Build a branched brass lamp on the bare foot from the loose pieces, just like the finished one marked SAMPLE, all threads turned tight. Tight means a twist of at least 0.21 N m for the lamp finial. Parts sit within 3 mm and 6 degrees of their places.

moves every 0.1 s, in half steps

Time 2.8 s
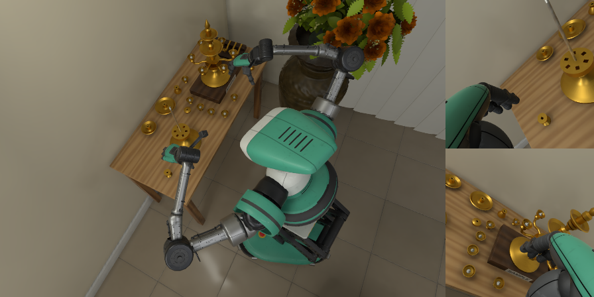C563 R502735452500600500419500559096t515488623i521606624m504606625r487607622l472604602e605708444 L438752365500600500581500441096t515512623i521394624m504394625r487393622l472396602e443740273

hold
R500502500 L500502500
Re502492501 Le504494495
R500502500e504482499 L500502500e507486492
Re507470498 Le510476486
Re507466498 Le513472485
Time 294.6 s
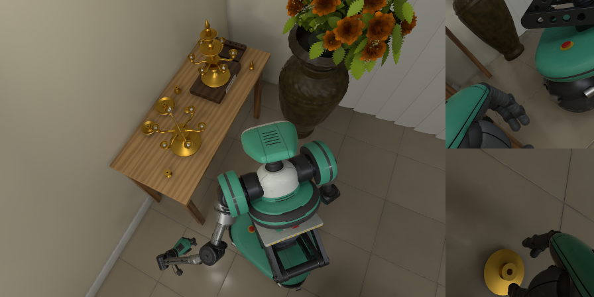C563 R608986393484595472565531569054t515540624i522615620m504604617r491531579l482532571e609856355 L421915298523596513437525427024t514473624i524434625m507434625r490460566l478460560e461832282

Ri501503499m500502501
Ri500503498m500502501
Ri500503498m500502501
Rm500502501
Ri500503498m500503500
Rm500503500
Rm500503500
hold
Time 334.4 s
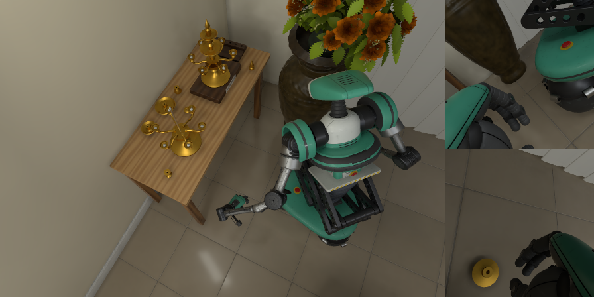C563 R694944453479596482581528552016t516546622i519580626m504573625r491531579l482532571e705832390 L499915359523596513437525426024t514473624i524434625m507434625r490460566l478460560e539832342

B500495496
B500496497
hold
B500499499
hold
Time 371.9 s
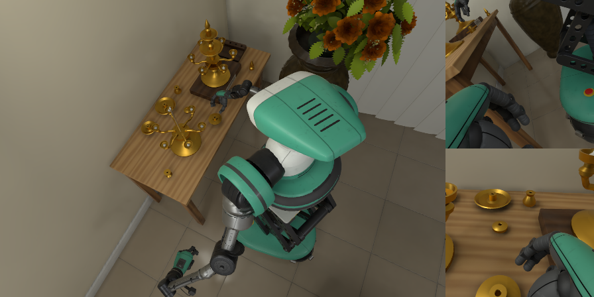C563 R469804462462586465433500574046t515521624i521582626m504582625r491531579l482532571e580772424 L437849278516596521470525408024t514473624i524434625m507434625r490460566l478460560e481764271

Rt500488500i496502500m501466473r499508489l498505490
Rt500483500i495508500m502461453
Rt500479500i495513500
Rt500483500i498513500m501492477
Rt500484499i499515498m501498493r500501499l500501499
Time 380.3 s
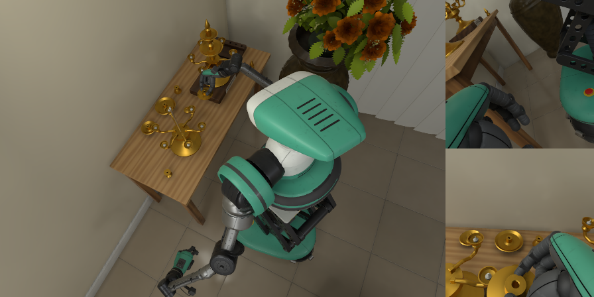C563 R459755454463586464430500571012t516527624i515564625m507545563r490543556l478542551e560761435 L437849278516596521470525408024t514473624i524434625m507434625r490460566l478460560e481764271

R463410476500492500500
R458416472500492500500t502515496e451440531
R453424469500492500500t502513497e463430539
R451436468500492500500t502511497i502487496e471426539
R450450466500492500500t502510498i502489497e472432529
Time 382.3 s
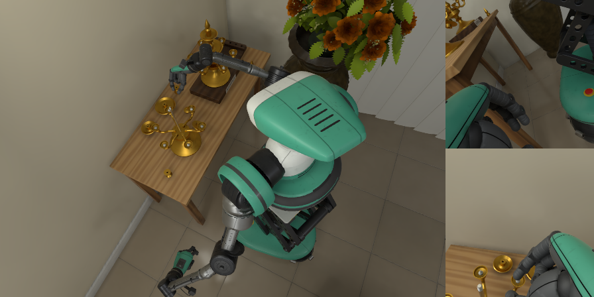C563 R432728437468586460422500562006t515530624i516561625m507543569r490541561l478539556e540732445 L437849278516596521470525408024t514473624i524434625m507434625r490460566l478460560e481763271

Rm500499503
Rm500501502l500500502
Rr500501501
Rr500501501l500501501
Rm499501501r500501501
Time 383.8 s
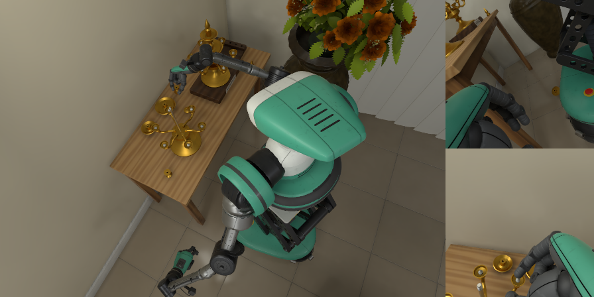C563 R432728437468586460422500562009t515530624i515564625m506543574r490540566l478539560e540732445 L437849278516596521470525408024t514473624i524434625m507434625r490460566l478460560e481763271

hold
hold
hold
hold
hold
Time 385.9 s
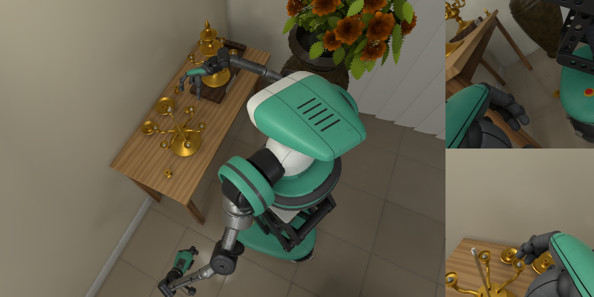C563 R447740439465580451416496554072t515503626i524590626m506590625r490540566l478539560e559745448 L437849278516596521470525408024t514473624i524434625m507434625r490460566l478460560e481764271

R574590504495498509500t500503498i500489500m500488500
R574590504498500508500t500508499i500489500m500490500
R577588503501502504500t500511500i500495500m500495500
R577590503501504503500t500512500i500496500m500496500
R577588503503508503500t500504500i500497499m500497499e606514474
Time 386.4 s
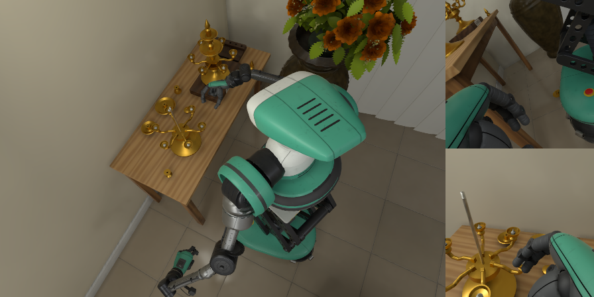C563 R464760440461577451416492554050t515512624i524577626m506577625r490540566l478539560e586757443 L437849278516596521470525408024t514473624i524434625m507434625r490460566l478460560e481764271

R577588503503510503500t501512499i499492499m500492498r500500498l500500498
R577588501504512501500t500502500i500499500m500499500r500500501l501500500
R577588503504514499500t500507499i500498500m500498500r501500500
R575588502508516496500t500497500i501504500m500504501r500500501
R575588502508518494500
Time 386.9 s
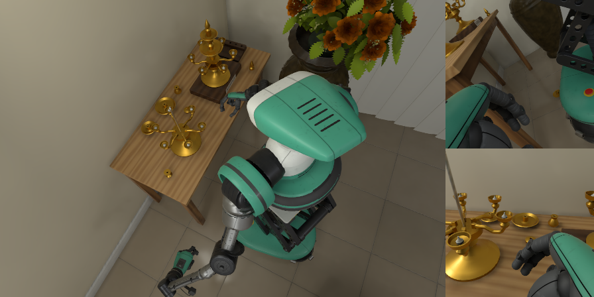C563 R485785441454579459423488563037t515521624i523573625m506573625r490540566l479539559e610757435 L437849278516596521470525408024t514473624i524434625m507434625r490460566l478460560e481763271

R575588500506520494500
R577588503507520492500
R575588502505520489500
R574588504504522487500
R574590506503522484500
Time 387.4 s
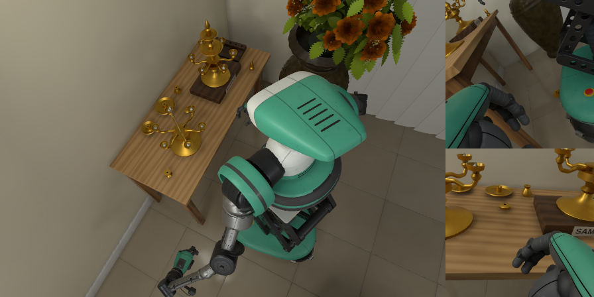C563 R504807442455584471434490574042t515518624i524575625m506576625r490540566l479539559e625756422 L437849278516596521470525408024t514473624i524434625m507434625r490460566l478460560e481763271

R574588506501522482500
R574588506498522480500
R574588506496524480500
R575586507494526477500
R575584507494528477500
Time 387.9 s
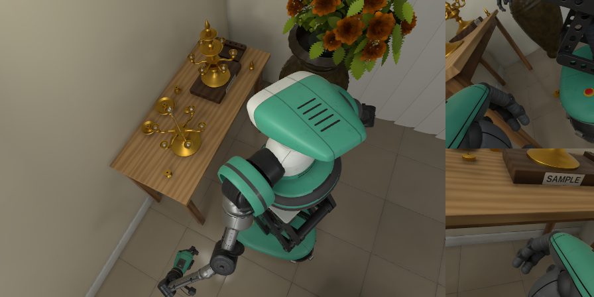C563 R521827444463590477447499585042t515518624i524575625m506576625r490540566l479539559e630759408 L437849278516596521470525408024t514473624i524434625m507434625r490460566l478460560e481763271

R576584505493530477500e500514454
R577586503491530476500
R577584503491532476500
R579582501491536476500
R578580497491538474500
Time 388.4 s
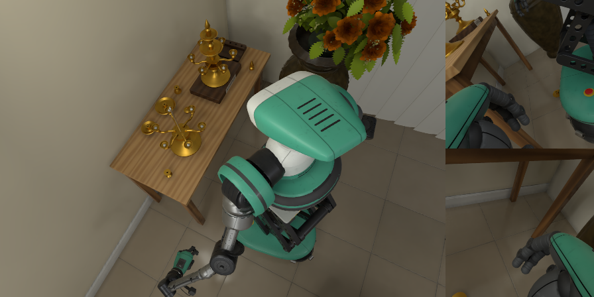C563 R543851445476595479476516596042t515518624i524575625m506576625r490540566l479539559e628763396 L437849278516596521470525408024t514473624i524434625m507434625r490460566l478460560e481763271

R578580499491538474500
R578582497489538476500
R578580499489540476500
R572572497488538477500e466524487
R564564497489534480500e470520497
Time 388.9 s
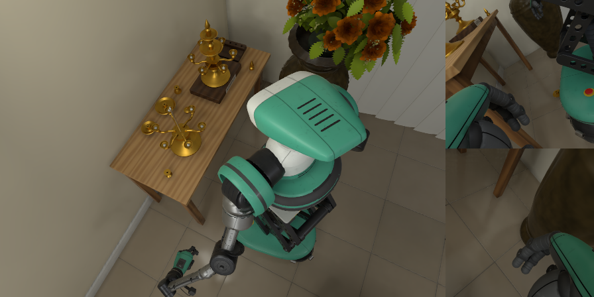C563 R561869445487596476510525596042t515518624i524575625m506576625r490540566l479539559e621770389 L437849278516596521470525408024t514473624i524434625m507434625r490460566l478460560e481763271

R553552498491528482500
R540540498491522487500
R523522499496512492500
hold
R499500502501500498500
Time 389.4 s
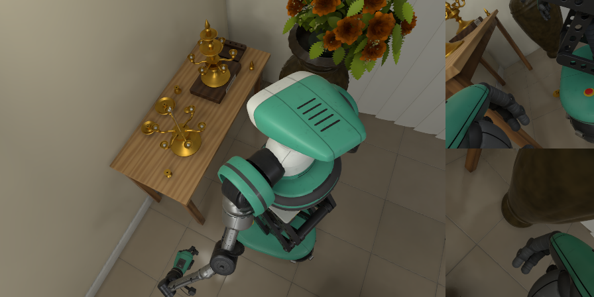C563 R572879444493596471531529590042t515518624i524575625m506576625r490540566l479539559e616772389 L437849278516596521470525408024t514473624i524434625m507434625r490460566l478460560e481763271

R497498501
hold
hold
R502502501 L500502500
R503508499e496510492 L500508500e499510502
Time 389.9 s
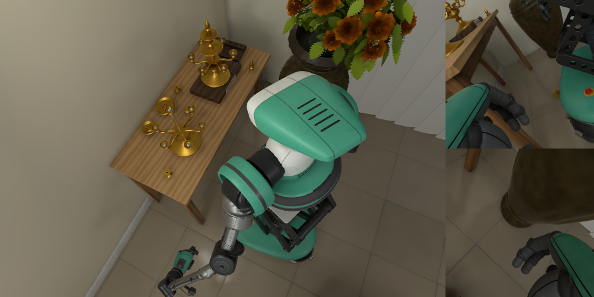C563 R572880445493596472531529590042t515518624i524575625m506576625r490540566l479539559e616773389 L437850278516596521470525408024t514473624i524434625m507434625r490460566l478460560e481763271

R503518499e492522485 L501518498e501520503
R501530498e489534482 L503528499e501532503
R500538500500500500500e488542486 L500536500e501540504
R501546498e487548488 L500544500e498546508
R501554498e485552489 L500554500498500499500e491548510
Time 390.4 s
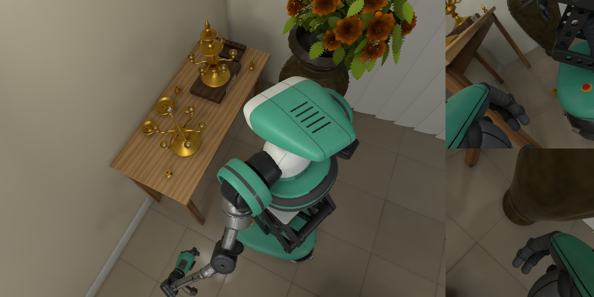C563 R573889444494596471531529590042t515518624i524575625m506576625r490540566l479539559e613781386 L437859278516596521470525408024t514473624i524434625m507434625r490460566l478460560e480771272

R501554498e482550490 L503554499e491548510
R502548501e486546491 L501548498e493544508
R502540501500500500500e492542493 L500540500e499542504
R500540500e494542494 L500540500e499542504
R501540498e494542494 L502540501e499544504
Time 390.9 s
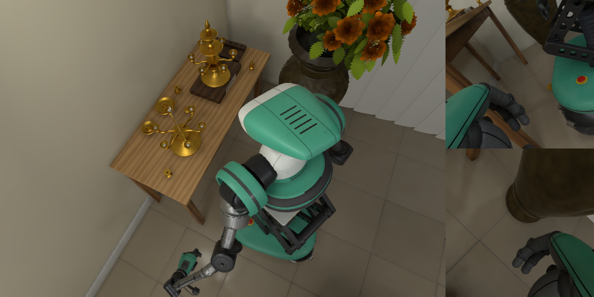C563 R573901444494595471531530590042t515518624i524575625m506576625r490540566l479539559e610792384 L437871278517597520470524408024t514473624i524434625m507434625r490460566l478460560e479782274

R501540498e494542494 L500540500501500498500e499544504
R501542498498500499500e494544494 L500542500e499546504
R503548499e491548495 L500546500e498550506
R500546500e492546493 L500546500e503550505
R500546500e492546493 L500546500e503550505
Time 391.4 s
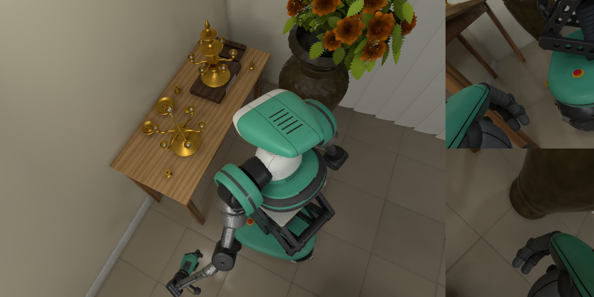C563 R573912444494595470531530590042t515518624i524575625m506576625r490540566l479539559e608804382 L437882278518596520470525408024t514473624i524434625m507434625r490460566l478460560e478794275

R500546500e492546493 L501546498e500550506
R500544500e492546493 L500544500e502550507
R500544500e492546493 L500544500e503550505
R503546499e492546493 L500546500e503550505
R500546500e492546493 L500546500e500550506
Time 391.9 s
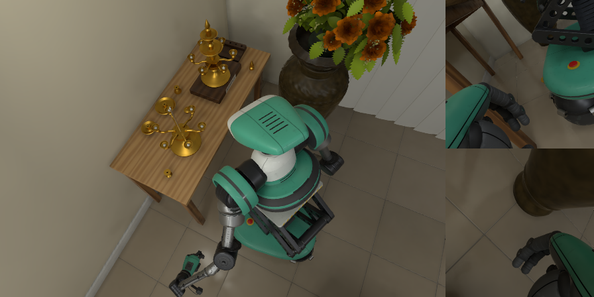C563 R573923443494595470531530590042t515518624i524575625m506576625r490540566l479539559e606816380 L438893277518596520470525408024t514473624i524434625m507434625r490460566l478460560e478807277

R500544500e492546493 L500544500500500500500e502550507
R500546500e489546495 L500546500e500550506
R500544500e490546493 L500544500e502550507
R499542502e490546493 L499544502e502550507
R499542502e488546492 L499544502e502552507
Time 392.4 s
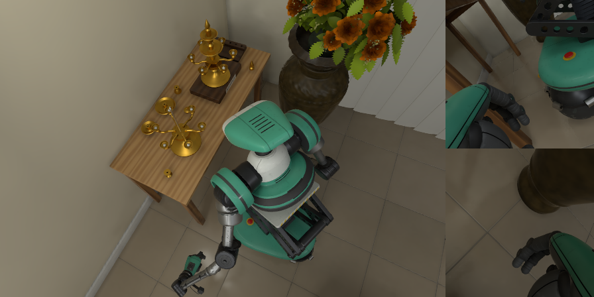C563 R573935444494595470531530590042t515518624i524575625m506576625r490540566l479539559e604827379 L438905278518596520470524408024t514473624i524434625m507434625r490460566l478460560e479820278

R499546502e486548491 L497546501e500552508
R497544503502502501500e484548491 L497544501e500552508
R499538504e485544487 L499538502501500503500e504550508
R497528503502500501500e488538486 L499528502e509544505
R497518503e487526488 L499520502e505532504
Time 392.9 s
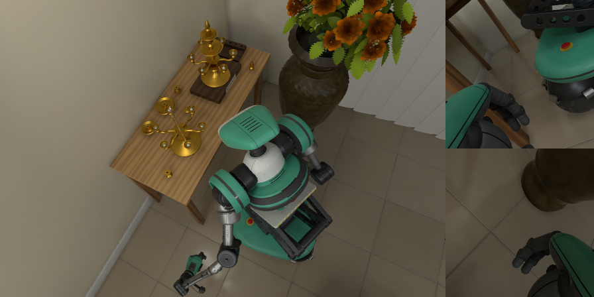C563 R573944444493595471532530590042t515518624i524575625m506576625r490540566l479539559e600838376 L437914278517596520470525408024t514473624i524434625m507434625r490460566l478460560e480832280

R497508501e486514490 L497510501e499516502
R497500501502500501500e488504492 L497502501502500501500
hold
hold
hold
hold
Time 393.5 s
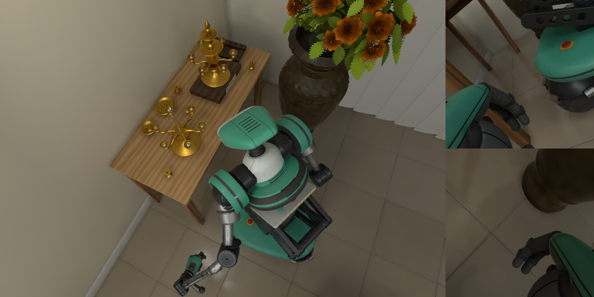C563 R572945445493596472531529591042t515518624i524575625m506576625r490540566l479539559e598840374 L437915278516596521470525408024t514473624i524434625m507434625r490460566l478460560e479834280

B500501502
B500503512
B499507529
R500500500 B498512547
B497515560
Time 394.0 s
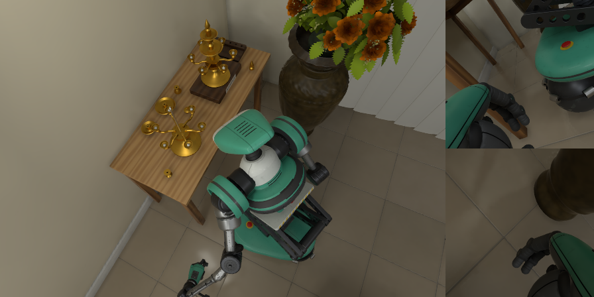C563 R563945444495596471525529592042t515518624i524575625m506576625r490540566l479539559e595840376 L440915269515596522476525406024t514473624i524434625m507434625r490460566l478460560e483834274

B496517568
B496517569
B497516563
B498513552
B498509536
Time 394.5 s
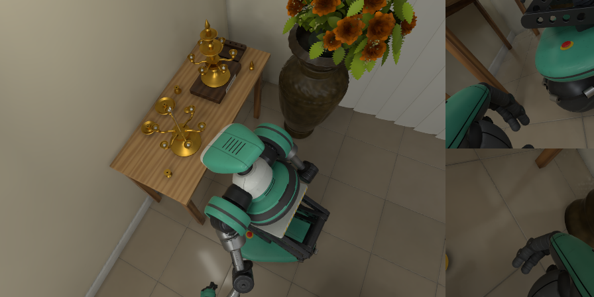C563 R537945439502596471504529596042t515518624i524575625m506576625r490540566l479539559e582840379 L455915241510596525497525403024t514473624i524434625m507434625r490460566l478460560e495834255

B499504518
B502501515
B507500528
B511500546
B514500556
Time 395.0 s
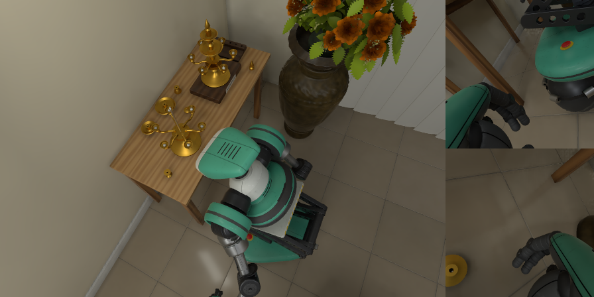C563 R521945438505596471492529595042t515518624i524575625m506576625r490540566l479539559e575840383 L464915232507596526509525404024t514473624i524434625m507434625r490460566l478460560e501834251

B514501558
B512501550
B507500533
hold
hold
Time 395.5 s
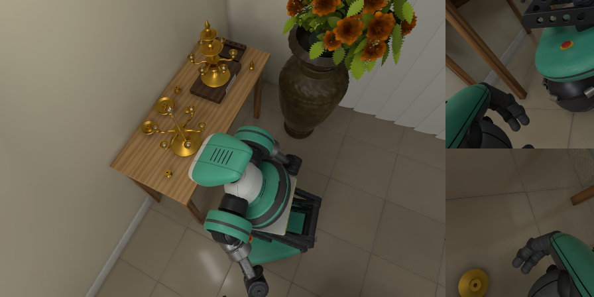C563 R505945437509596472481529594042t515518624i524575625m506576625r490540566l479539559e564840390 L473915225503596527521525405024t514473624i524434625m507434625r490460566l478460560e509834248

hold
hold
hold
hold
Rt501508500i497507500m498507500
hold
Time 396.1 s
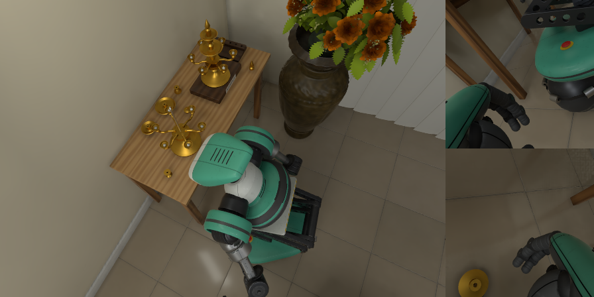C563 R506945437509596472481529594043t515519624i524577625m506577625r490540566l479539559e564840390 L473915225503596526520525405024t514473624i524434625m507434625r490460566l478460560e509834249

Rm498506500
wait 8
R498500499
hold
hold
hold
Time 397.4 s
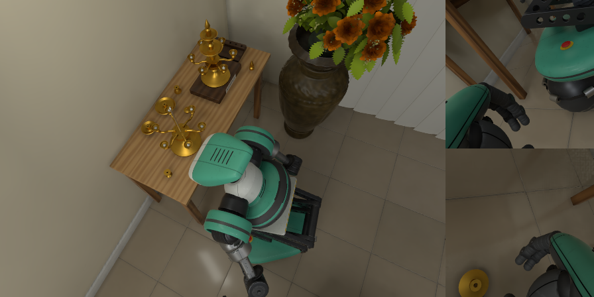C563 R505945437509596472481529594041t516526624i521582625m504583625r490540566l479539559e564840390 L473915225503596526520525405024t514473624i524434625m507434625r490460566l478460560e509834249

R501522498e497506516
R500544494e492514533
R500566492498498499500e485520548
R501578490e477524554
R502590488497498501500e467530559
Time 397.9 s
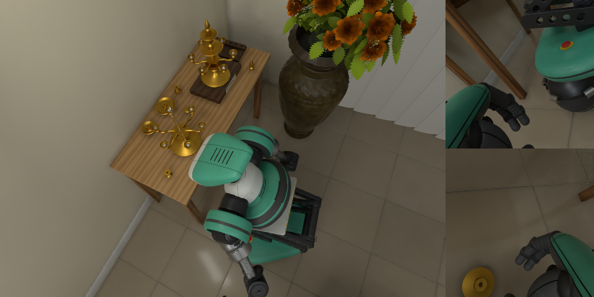C563 R505957436509595471481530593041t516526624i521582625m504583625r490540566l479539559e561844398 L473915225503596526520525405024t514473624i524434625m507434625r490460566l478460560e509834248

R502596488497496501500e454534559
R503594490e444538546
R501588490498498499500e434538524
R502578488e433536513
R501564490498498499500e436530512
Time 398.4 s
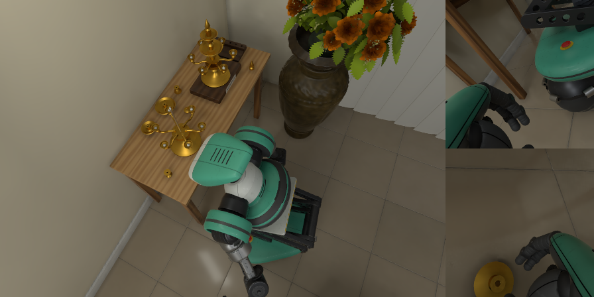C563 R506978433509595470479532593041t516526624i521582625m504583625r490540566l479539559e546853408 L473915225503596526520525405024t514473624i524434625m507434625r490460566l478460560e509834249

R502548492
R500534494
R501520496
hold
hold
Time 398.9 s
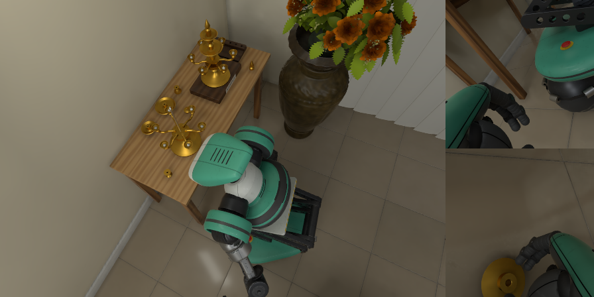C563 R506988432510595469478532592041t516526624i521582625m504583625r490540566l479539559e537857408 L473915225503596526520525405024t514473624i524434625m507434625r490460566l478460560e509834249

hold
R502512501
R504524501
R504528501
R501522498
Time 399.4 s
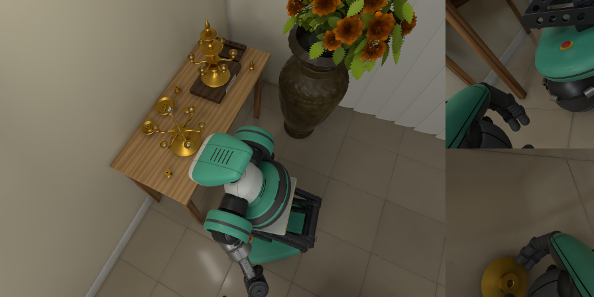C563 R507991432510595469478532592041t516526624i521582625m504583625r490540566l479539559e530859408 L473915225503596526520525405024t514473624i524434625m507434625r490460566l478460560e509834249

R499516497
R499512497
R499508502
R499504504
R498504506i500502501m500501500
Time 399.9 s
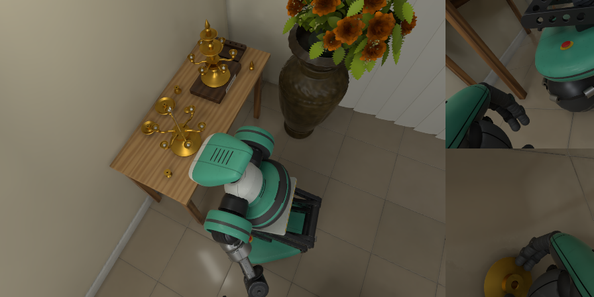C563 R507995432510595469479532592040t516526624i521581625m504582625r490540566l479539559e522860409 L473915225503596526520525405024t514473624i524434625m507434625r490460566l478460560e509834249

R498506506498498499500m500502501e464500516
Ri500503501m500503501e456500520
R499502502i501505501m500504502e457498518
R499500502i501504500e472498510
Ri500501499e486500504
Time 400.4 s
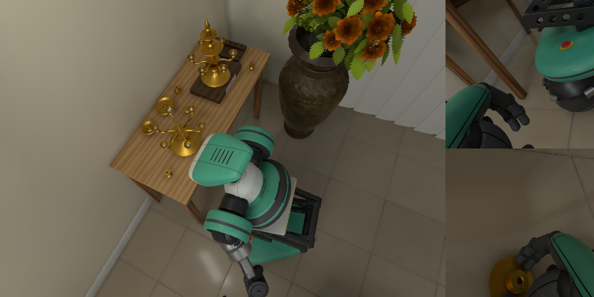C563 R506996433510595469478533592044t516526624i522586626m504584626r490540566l479539559e513860412 L473915225503596526520525405024t514473624i524434625m507434625r490460566l478460560e509834249

Ri500498499
R500500500500500500500m500500499
Ri500498500m500498498
R500500500501500498500m500498498
R500500500501500496500m500498498e494500500
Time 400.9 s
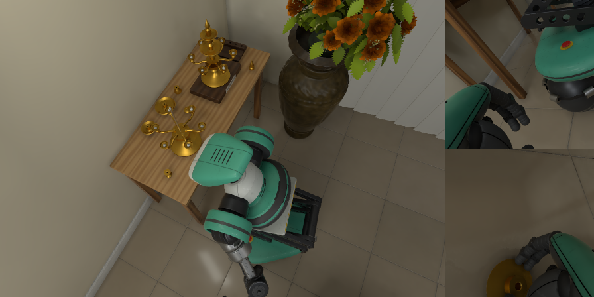C563 R507996434511595469478532592042t516526624i521583625m504582624r490540566l479539559e513860412 L473915225503596526520525405024t514473624i524434625m507434625r490460566l478460560e509834248

R500500500502500494500t500501501i499500501m500499500e496500499
R500500500500500492500m500500501e497502497
R503500499t499503501i498501501m500501502
R504502499499500496500t499504500i498502500
Rt499504499m500502501
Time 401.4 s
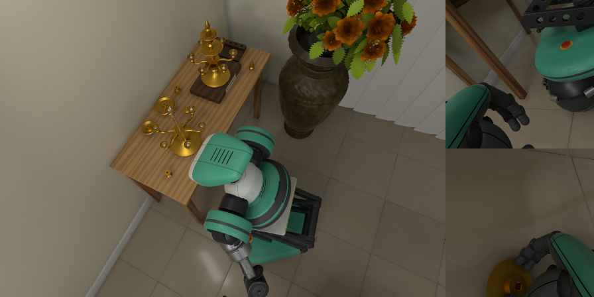C563 R506996434514594470480532592041t516527625i520583626m504583625r490540566l479539559e512860412 L473915225503596526520525405024t514473624i524434625m507434625r490460566l478460560e509834248

Ri500502499m500502501
Rt500499500i502503499
Rt500496500i503502499
Rt500497500i503500499m500500501
Ri500498500m500499500
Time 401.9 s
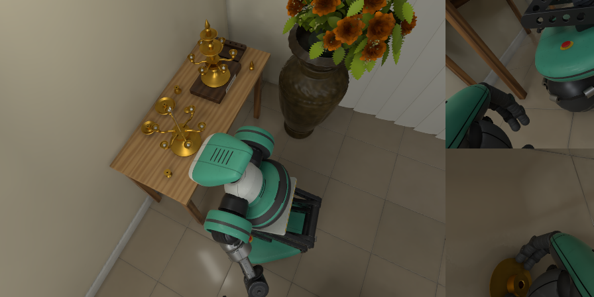C563 R506996434515594470480532592043t515526625i522586625m504584626r490540566l479539559e512860412 L473915225503596526520525405024t514473624i524434625m507434625r490460566l478460560e509834249

R503500499500500500500i499497501
Rm500497499
R503500499
Ri499499500m499499499
Rm499501500
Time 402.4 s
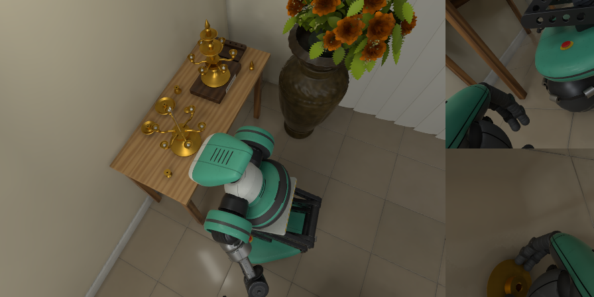C563 R506996434515594471480532593041t516526624i521583626m504581625r490540566l479539559e512860412 L473915225503596526520525405024t514473624i524434625m507434625r490460566l478460560e509834249

Rm499502501
Rt501502500i499500500m500502501
R504500495497500501500m501502501
R504498493t500501500m502503501e532502485
R506496494497500503500m503504502e550502474
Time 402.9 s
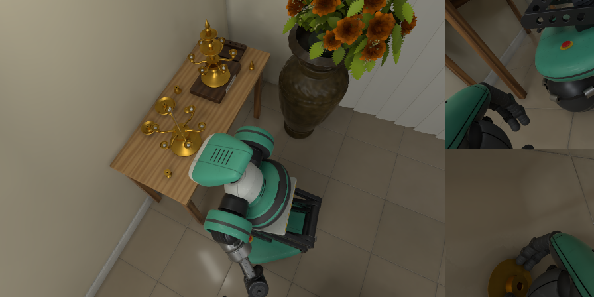C563 R506996433514594470479532592041t516527624i520583625m504583625r490540566l479539559e515860411 L473915225503596526520525405024t514473624i524434625m507434625r490460566l478460560e509834249

R507492492497500503500t500499500i501499500e548500473
R506490494499502504500i502498500e545498476
R504484493i502497500m500501501e550496474
R504484495497500501500i501499500m498500500e544496478
Ri499500500m498498499
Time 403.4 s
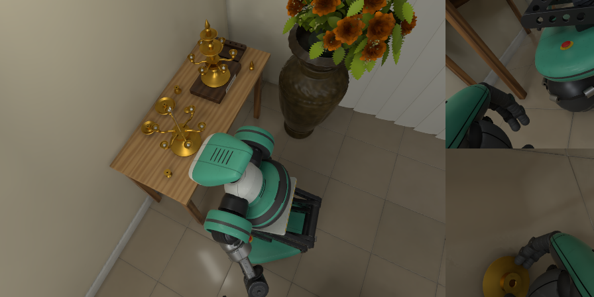C563 R507993432512594469479533592042t516526624i522582625m505585627r490540566l479539559e527859404 L473915225503596526520525405024t514473624i524434625m507434625r490460566l478460560e509834249

R501496498i499501500
hold
Rm500499499
Rt500499500
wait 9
R501506503
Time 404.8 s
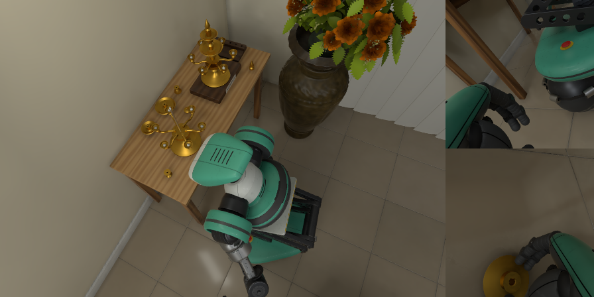C563 R507992432511594469479533592042t516525625i521582625m504583625r490540566l479539559e528859404 L473915225503596526520525405024t514473624i524434625m507434625r490460566l478460560e509834249

R499512502
R499512502
R499510497
R499506502
R497506501i500501500
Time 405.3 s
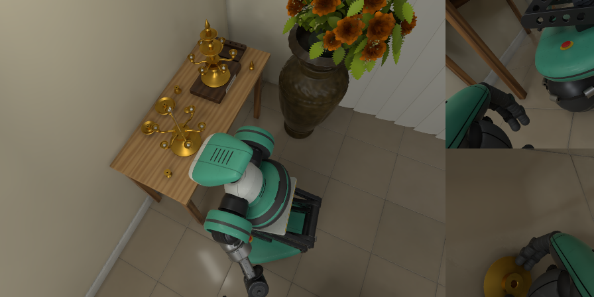C563 R507995432511594469479533592042t516525625i521582625m504583625r490540566l479539559e521860406 L473915225503596526520525405024t514473624i524434625m507434625r490460566l478460560e509834249

R499506504i500502500
R499506502i500504500e470500522
R497506501i501505501m500500501e466498527
R499504502500500500500m500501501e466498527
Rm500502502e476498518
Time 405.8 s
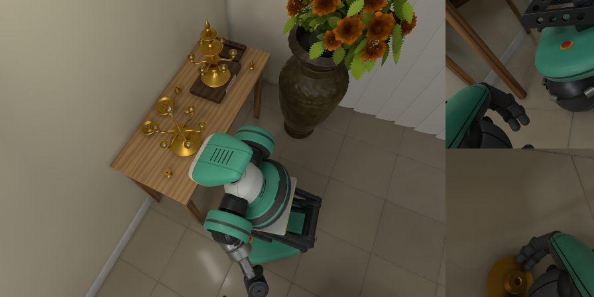C563 R507996433511595469479532592044t516525625i522586626m504582625r490540566l479539559e514860411 L473915225503596526520525405024t514473624i524434625m507434625r490460566l478460560e509834249

Ri500498500
Ri499496499m500504502
Ri499495499
Rt500499500i499496499m501504501
Rt501511500i500497500m501504500
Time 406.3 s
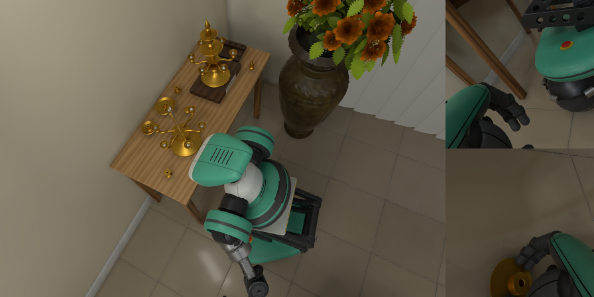C563 R507996434511595469479532592043t516525624i521583625m504584626r490540566l479539559e513860412 L473915225503596526520525405024t514473624i524434625m507434625r490460566l478460560e509834249

R501500498i500497500m501503499
Rm501501498
Rm500499498
Ri500498501m500497499
Rt500505499i501498501m499498501
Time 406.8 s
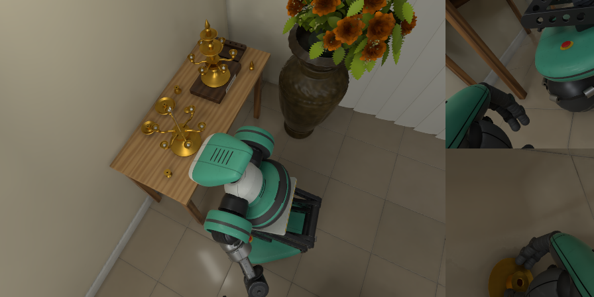C563 R507996433511594469479533592036t517532625i521582626m505584624r490540566l479539559e513860412 L473915225503596526520525405024t514473624i524434625m507434625r490460566l478460560e509834249

hold
hold
hold
Ri499501499
Ri499503499
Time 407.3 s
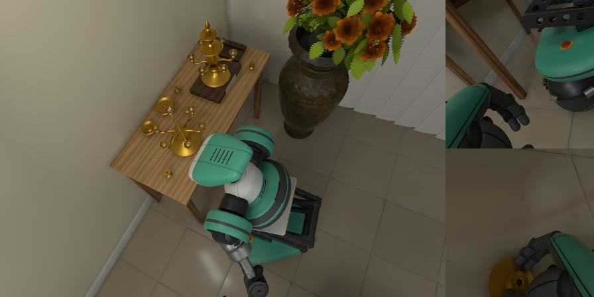C563 R507996433511594469479533592036t517532625i521582626m504583625r490540566l479539559e513860412 L473915225503596526520525405024t514473624i524434625m507434625r490460566l478460560e509834249

Ri498504498m500500501
hold
Rt499507499i500494500m500492501
Rt500512497i502494502m499494502
Rt500514496i503494502m499494502
